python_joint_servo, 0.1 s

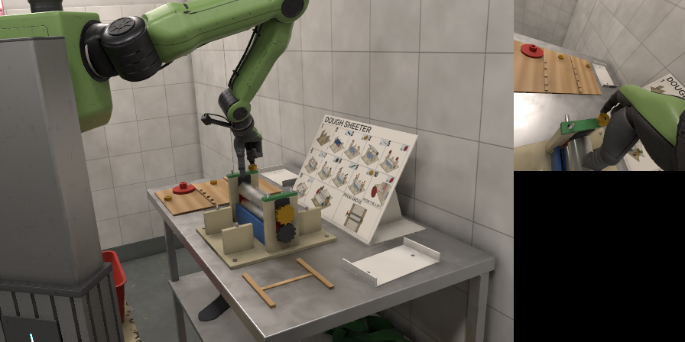R joints -54 124 134 -46 125, 400 -295 171, 0 -1 -100, 100 -3 0, 50, tips 15 4 124, 15 94 125, 6 43 74, -10 41 66. Torso joints 836. Base. Camera -809 -663 533, 92 26 -28, 25 -97 -6
arm.servo_j([-0.943, 2.167, 2.341, -0.803, 2.187])
arm.gripper.move(0.050)
arm.move_thumb(0.015, 0.004, 0.124)
arm.move_index(0.015, 0.094, 0.125)
arm.move_middle(0.006, 0.043, 0.074)
arm.move_ring(-0.010, 0.041, 0.066)
torso.move(0.836)
base.move(0.000, 0.000, 0.000)

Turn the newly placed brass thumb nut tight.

arm.servo_j([-0.943, 2.145, 2.341, -0.817, 2.166])
arm.gripper.move(0.047)
arm.move_thumb(0.015, 0.005, 0.124)
arm.move_index(0.015, 0.089, 0.125)
arm.move_middle(0.006, 0.044, 0.073)
arm.move_ring(-0.010, 0.041, 0.065)
